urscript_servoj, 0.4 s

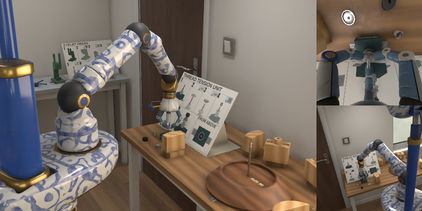R joints 7 53 11 83 -13 45 -23, 601 0 61, 0 0 -100, 86 51 0, 23, tips 0 -21 132, 16 8 133, -17 9 133. Torso joints 585. Base. Camera -722 -927 719, 76 57 -32, 60 -80 0
servoj([0.1297, 0.9296, 0.1967, 1.4549, -0.2183, 0.7784, -0.3949])
rq_move(214)
set_thumb([0.000, -0.021, 0.132])
set_index([0.016, 0.008, 0.133])
set_middle([-0.017, 0.009, 0.133])
set_torso([0.585])
set_base([0.000, 0.000, 0.0000])

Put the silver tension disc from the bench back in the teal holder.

servoj([0.1341, 0.9167, 0.2038, 1.4563, -0.2216, 0.7912, -0.4142])
rq_move(186)
set_thumb([0.000, -0.028, 0.132])
set_index([0.024, 0.013, 0.133])
set_middle([-0.023, 0.013, 0.133])
